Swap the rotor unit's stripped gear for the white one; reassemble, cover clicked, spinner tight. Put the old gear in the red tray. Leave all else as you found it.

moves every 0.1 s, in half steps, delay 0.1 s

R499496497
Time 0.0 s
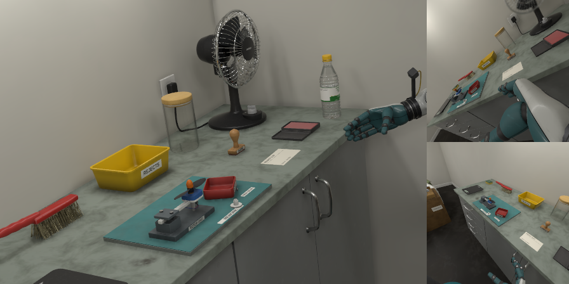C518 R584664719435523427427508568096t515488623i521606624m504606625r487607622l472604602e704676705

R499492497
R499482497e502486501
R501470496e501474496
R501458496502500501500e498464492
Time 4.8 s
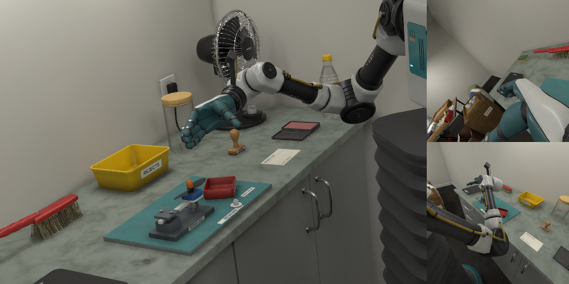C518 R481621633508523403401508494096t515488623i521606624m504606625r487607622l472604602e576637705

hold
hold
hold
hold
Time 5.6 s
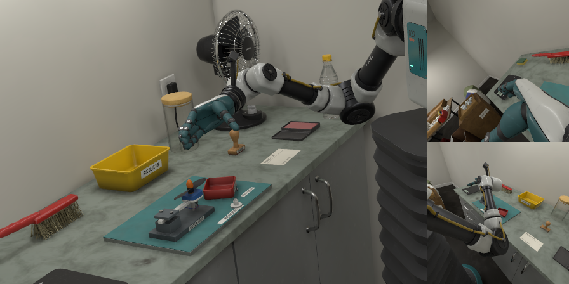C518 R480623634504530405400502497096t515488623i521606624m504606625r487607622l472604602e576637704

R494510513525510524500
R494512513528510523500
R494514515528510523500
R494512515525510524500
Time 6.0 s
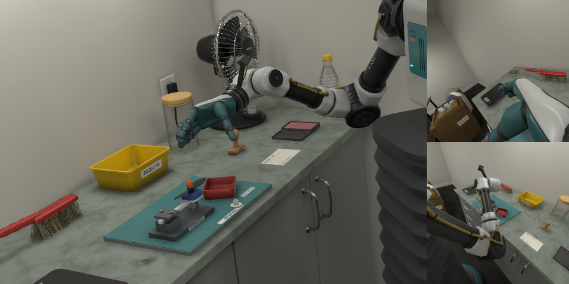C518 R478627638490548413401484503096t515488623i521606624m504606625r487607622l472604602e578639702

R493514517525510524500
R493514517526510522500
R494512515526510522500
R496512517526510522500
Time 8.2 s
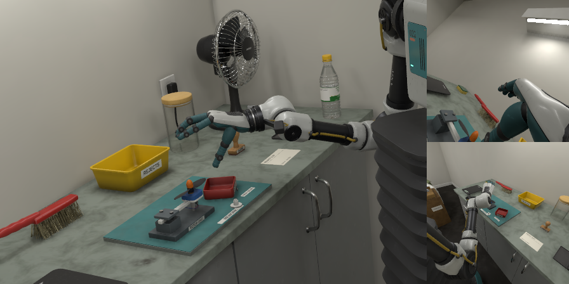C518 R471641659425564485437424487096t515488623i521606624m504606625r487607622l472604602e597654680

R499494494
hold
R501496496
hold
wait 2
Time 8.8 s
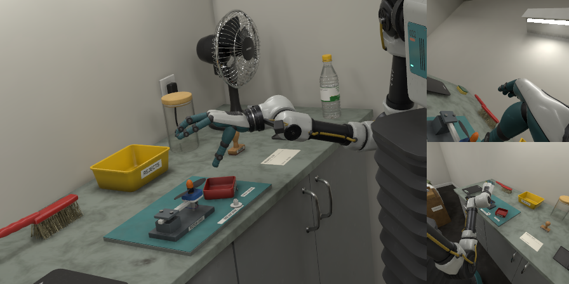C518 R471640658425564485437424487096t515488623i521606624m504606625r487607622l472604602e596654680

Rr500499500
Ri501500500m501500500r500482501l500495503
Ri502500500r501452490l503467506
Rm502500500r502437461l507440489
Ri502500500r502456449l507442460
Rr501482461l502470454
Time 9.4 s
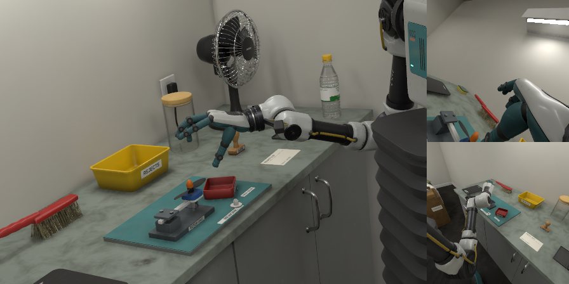C518 R471640658425564485437424487096t515488623i523605624m505606625r488558610l476570608e596654680

Rr501498480l501494469
Rl501501491
Rt500504501i500494501m500495500r500500495l501500496
R498500496500500493500t500512501i500485501m500488500r500500498
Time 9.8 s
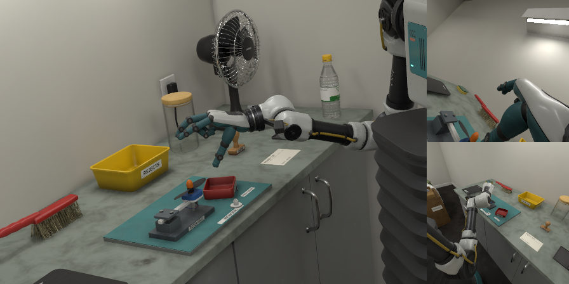C518 R471640658425564485437424487096t515488623i524605624m506606625r490540568l478539562e596654680

R492504497500502486500t500511501i500486501m500488500
R488506497501504477500t500513500i500489500m500488500
R486510495501506469500t500512500i500489500m500488500
R486512495501508467500t500513500i500489500m500488500
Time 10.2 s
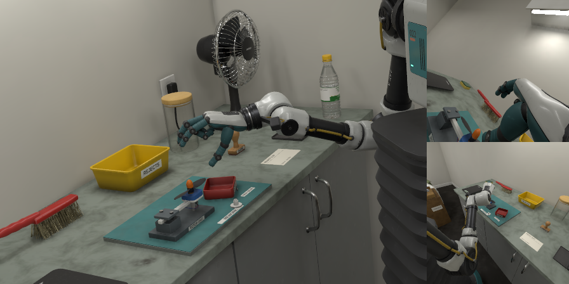C518 R470642658432572486429430488076t515500624i524590626m506593625r490540566l479539560e592654678

R485514497502508465500t500513500i500489500m500488500
R485514497503508463500t500511500i500488500m500488500
R485512497505508465500t500510500i500488500m500488500
R483514496505508465500t500509500i500494500m500488500
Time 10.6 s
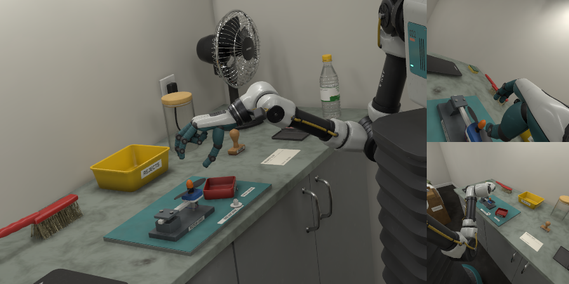C518 R467646658452587490413451492046t515516624i524576626m506578625r490540566l479539560e581654673

R482514498506508463500t500509500i500494500m500495500
R482514498506510463500t500503500m500495500
R483514496506510463500t500503500
R483516496507510464500t500502499i500498499m500497499
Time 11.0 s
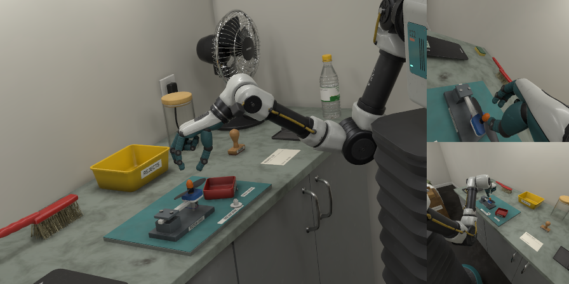C518 R464650658477597495403477496027t515526624i524567626m506568625r490540566l479539560e567650665

R485514497508512467500t500508499i499496499m500496499r500500498l500501498
R492508497503530478500t500502500i500501500m501500500r500501500l500501500
R498500499500554493500i500501500r500501500
R504496498500578500500m500502501r500500501l500500501
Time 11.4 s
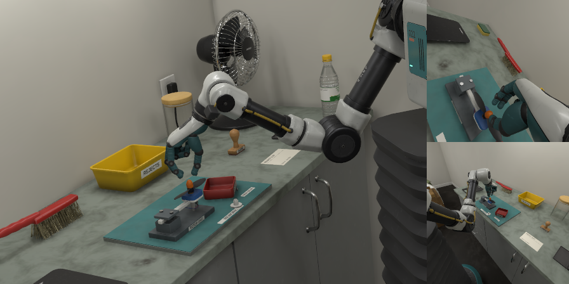C518 R462654658500600499400500510018t515530624i523564625m506564625r490540565l479539559e555645656

R504496498502596501500
R502496497503606499500t500499500
R499496497503606499500
R498496499502594501500
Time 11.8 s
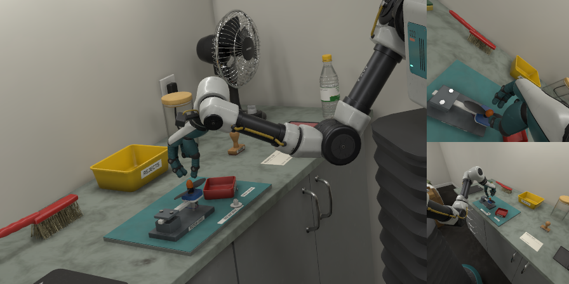C518 R462654658501600499428501570022t515528624i524565625m506566626r490540566l478540560e551641642

R502496501502580501500
R504496501502560501500
R504496498502540501500
R504496498500520500500
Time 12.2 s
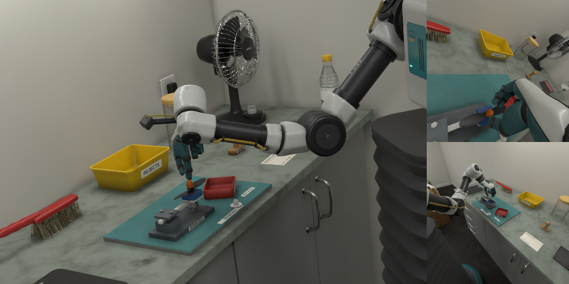C518 R462654658500600500480500598023t515528624i524565625m506566626r490540566l478540560e543632637

hold
hold
R501496498
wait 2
R503496499
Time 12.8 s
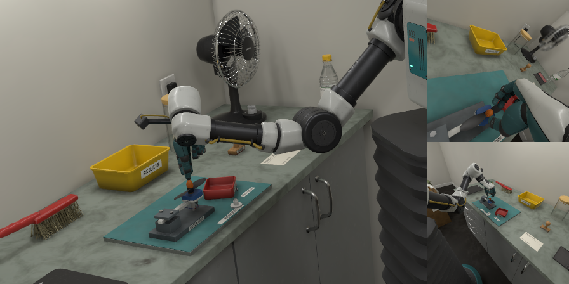C518 R462654658500600500489500599023t515528624i524565625m506566626r490540566l478540560e541630637

hold
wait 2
R503500499500510500500
R502504501500520500500
R502508501500526500500
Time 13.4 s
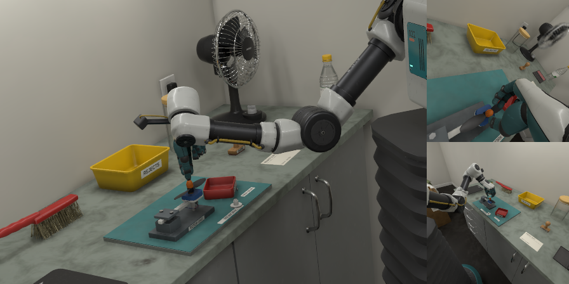C518 R462654658500600500494500600023t515528624i524565625m506566626r490540566l478540560e541630637

R504514501500530500500
R503516499500534500500
R504518498501534498500
R501514498502528501500
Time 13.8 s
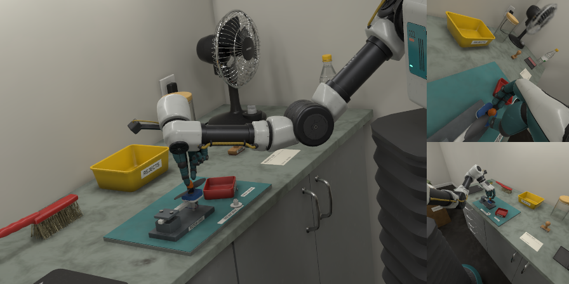C518 R462658659500600500517500598023t515528624i524565625m506566626r490540566l478540560e537626637

R503510499500522500500
R503502499500512500500
hold
hold
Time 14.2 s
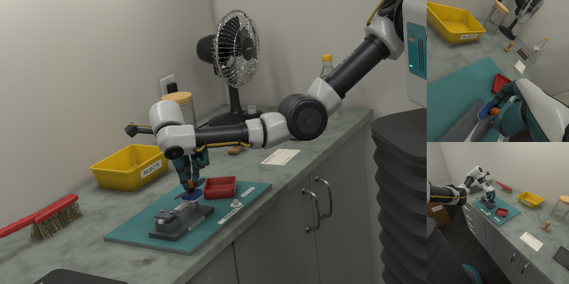C518 R462661659500600500530500595023t515528624i524565625m506566626r490540566l478540560e534622637

R504496498500500500500
hold
Rt500505500i500491500m500494499
R501496498500498500500
R501496498500496500500i500495500m500494500
Rt500504500i500497500m500496500
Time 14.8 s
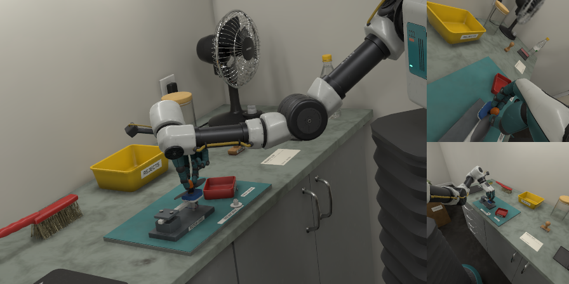C518 R462661659500600500529500596013t515532624i524558625m506561625r490540566l478540560e534622637

R504496498500496500500t500500499i499500500m500501500
Rt501509497i499495498m500497498r500500498l501500499
R503498499500486500500t501515495i499493497m500494497r500500497l501500497
R503496499500466500500t501512497i499495498m500495498
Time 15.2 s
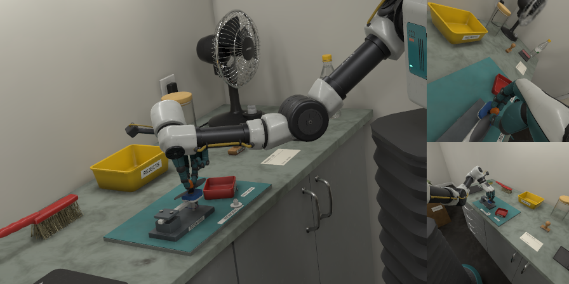C518 R462661659500600500526500597009t515533624i523557625m506559624r490540565l479540559e534623637

R504496498499442502500t501513496i499494498m500495498r500500497l501500497
R503496499499418502500t501515495i499493498m499494497r500500497l501500498
R503496499502406501500t500518494i498491497m499493497l500500498
R503496499502402501500t497516494i498492497m500495497r500500497l500500498
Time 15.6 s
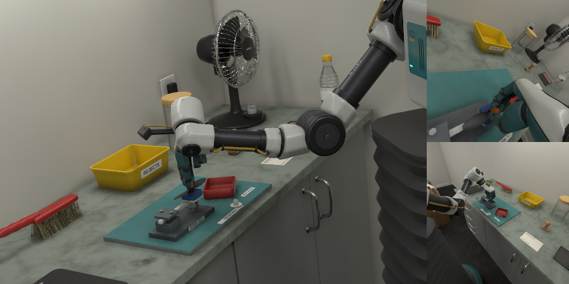C518 R462661658500600499477501597006t519535624i524556625m506557624r490540562l479540556e543633638

R503498499500400500500t495518493i498492497m500494497l500500498
R503498499500402500500t494519492i498490496m500493497r500501497l500501498
R502496501502400501500t494522490i498489495m500492496l500501498
R503496502499400502500t494521491r500501498l500501498
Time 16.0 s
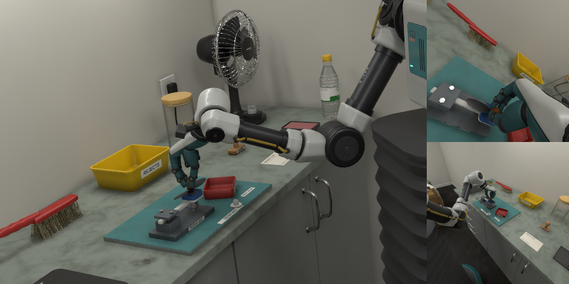C518 R462661658501600500417501556005t519536624i523555625m505557624r490540558l479540553e554643644

R503496502499400502500i498491496r500501498
R501496503500400500500t495520491i498492497l500501499
R501496503500402500500
R501496503500402500500t494519492i499493497m500492496r499502499
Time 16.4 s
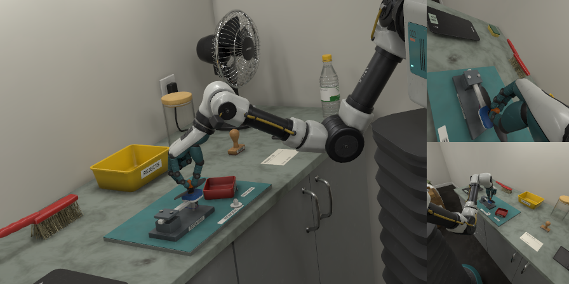C518 R462661658500600500401500485005t518536623i523554624m506557624r490541556l478541551e558646660

R499496504498400499500
R498496503498402499500
R498496503498402499500
R496496502498402499500
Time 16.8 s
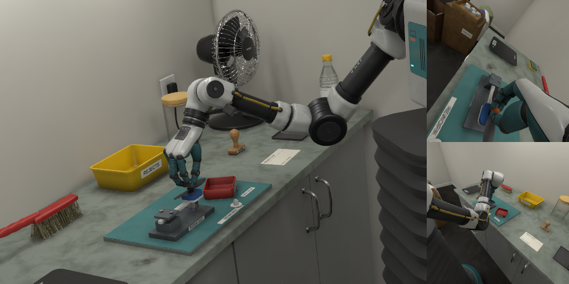C518 R463661658500600501438500422005t517536623i524554624m506558624r490543556l478542551e551639676

R496496502498402499500
R496496499500406500500t495520491m500490495
R496496499500414500500
R496496499498430499500t495521491i498492497m500489495
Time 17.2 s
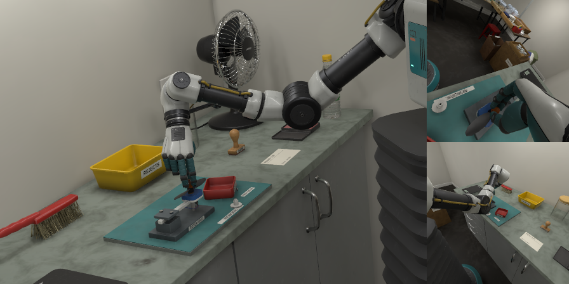C518 R463661659499600501505501400005t517536623i524554624m506559624r490543556l478542551e537626673

R497496498499452497500m499487495
R498496496501476498500
hold
hold
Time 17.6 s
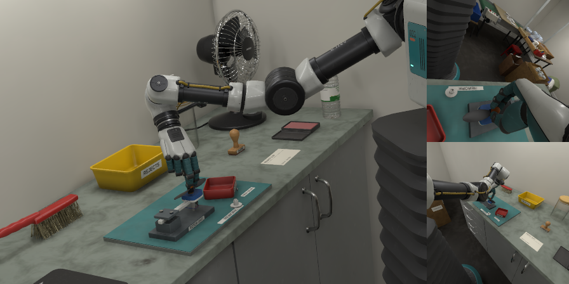C518 R462661659500600500534500406005t516537623i524554624m506560624r490543556l478542551e527613667

Rt496517493i498494497m500489495
R499496494500504500500t498507498i499497499m500495498
R501494496t500499500i500501500m500501500
R502494497500508500500t500498500i500503500m500503500
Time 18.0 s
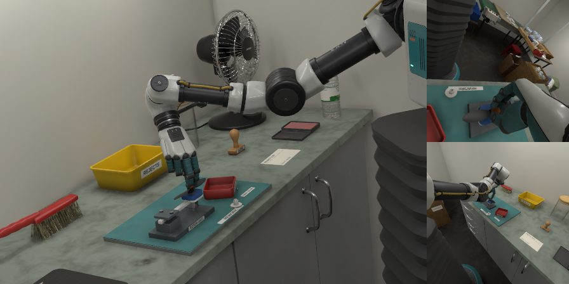C518 R463661659500600500533500406006t515536623i524554624m506560624r490543556l478542551e528614667

R502494497500526500500t500496500i500505500m500505500
R502494497501546498500t500493500i500510500m500507500r500498504l501498502
R504496498501566498500t499493501i500511501m500504501r500499504l501498503
R506496499500582500500t500496501i499509501r500498507l500498506
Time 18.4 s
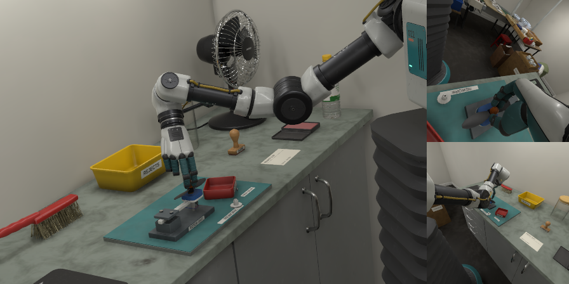C518 R462660659500600501509501400019t515530624i524562624m506566624r490542558l478541552e532621670

R506496499500592500500i499503501l500499505
R504496498500598500500i499499500r500500503
R503496495499600502500i500498500r500500502
R503498495499598502500r500500502l501500502
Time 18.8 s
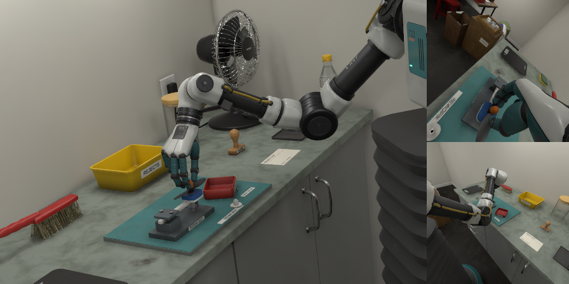C518 R463660659500600501443501418024t515527624i523567625m506567625r490541563l478539558e547635677

R502498497500598500500
R499498497500600500500r500500502
R499498497500602500500
R501498498501600498500
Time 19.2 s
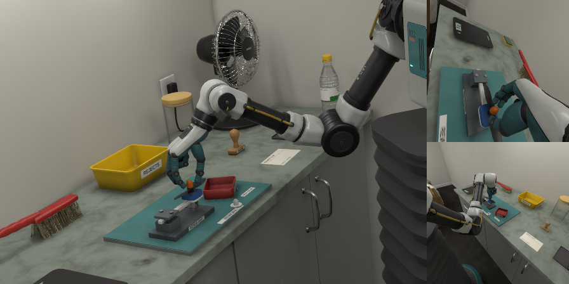C518 R462660659500600499402500479024t515527624i524566625m506567625r490541566l479539559e557645668

R504498498503600499500
R502498497503600499500
R502498497502600497500
R501498498502600497500
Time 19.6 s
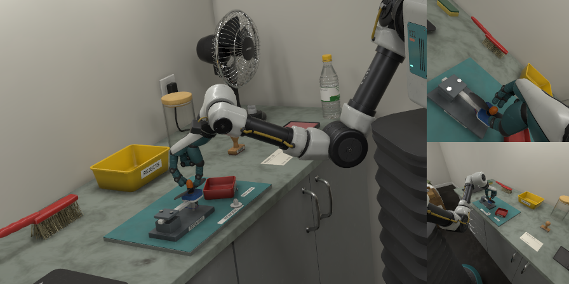C518 R463660659499600499414500552024t515527624i524566625m506567625r490541566l479539560e557646649

R501496498501598498500
R502496497501600498500
R502496497502600497500
R502496497502598497500
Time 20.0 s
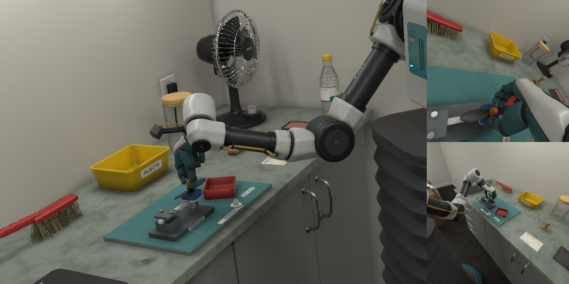C518 R462660659499600499472501596024t515527624i524566625m506567625r490541566l479539560e548638639

R504496498501584498500
R503494499500564500500
R503494499500538500500
hold
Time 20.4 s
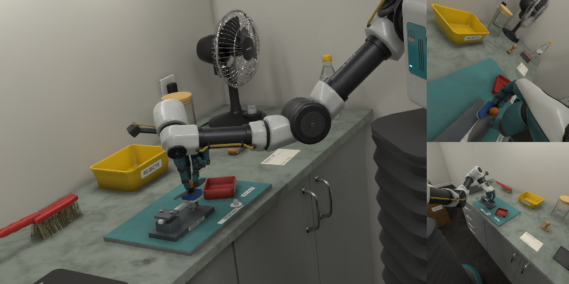C518 R462660659500600500528500596024t515527624i524566625m506567625r490541566l479539560e536624637

hold
hold
Rt500505500i500491500m500490500
R501498498500498500500i500490500
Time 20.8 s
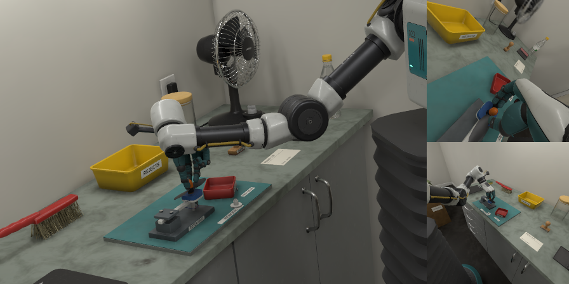C518 R463660659500600500530500595024t515528624i524566625m506566625r490541566l479539560e534622637

R501498498500496500500t500505500i500495500m500494500
R503498499500496500500t500505500i500497500m500497500
R503496499500496500500t500506498i499497499m500497499
R503496499502492501500t501516494i498492497m499492496r500500497l500500498
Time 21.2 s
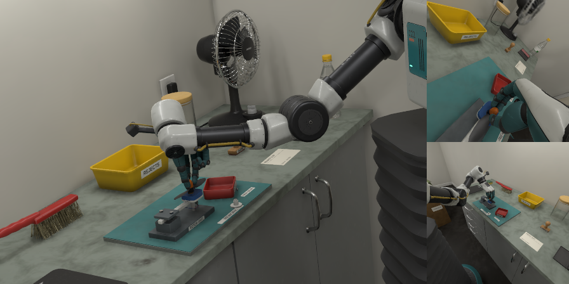C518 R462660659500600500528500596011t515532625i524558626m506558626r490541566l479539560e535623637

R503498499502476501500t502525490i498488495m499489494
R503498499500454500500t502523491i498490496m499491495r500500497l501500497
R503496499500430500500t502524491i498489496m500490495r500500497l501501497
R503496499500412500500
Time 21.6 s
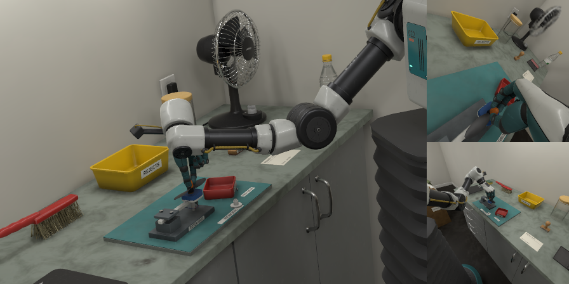C518 R462660659500600500503500600007t515534624i523556625m506556625r490541563l479539557e539628637

R503498499500402500500t502523491r500500497l500500498
R503498499499400502500t502522491i498490496m499490495r500500497l500500498
R503498499499402502500t501520493i498491497m499491496l500500498
R503498499502400501500t501518493i498492497r500501497l500501498
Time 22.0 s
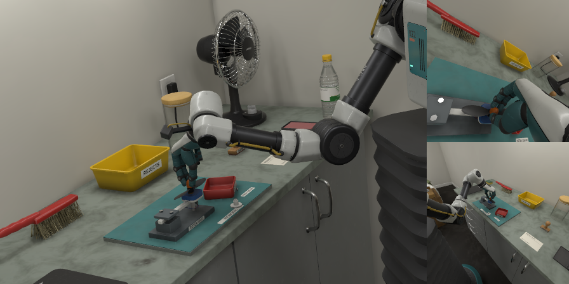C518 R462660659500600499436501577007t516534624i524556625m506556625r490541559l479540554e551640640

R503498499502400501500t501517494m500492496l500501498
R503498499500400500500t501516494r500501498
R503498499498400499500t500515495i499492497m500493497r500501498l500501499
R503498499498402499500l500501499
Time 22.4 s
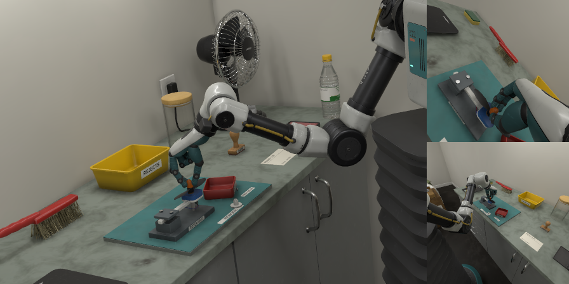C518 R462660659500600501401500513007t516534624i524557625m506556625r490542557l478541552e558646653

R504498498498400499500r500501499
R504498498498400499500i498493497
R503498499498400499500
R504498501498400499500
